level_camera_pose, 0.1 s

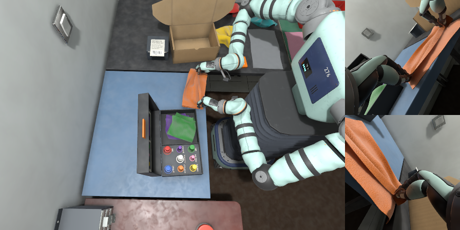R 160 844 606, -27 94 23, -95 -30 8, 0, tips 12 34 105, 18 38 104, 5 42 107. L 155 843 407, -40 91 13, 82 42 -38, 0, tips 15 -37 104, 19 -43 106, 3 -37 105. Base. Camera 870, 2 92 39, 100 -2 0
R540711401473594523405470508000t500500500i500500500m500500500 L539711352460591513582542462000t500500500i500500500m500500500 B500500500

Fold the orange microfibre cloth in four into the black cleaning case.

R540711402474594523404472508000t504525489i498486493m499489494 L539710352460591512583541462000t501479489i496520490m501507496
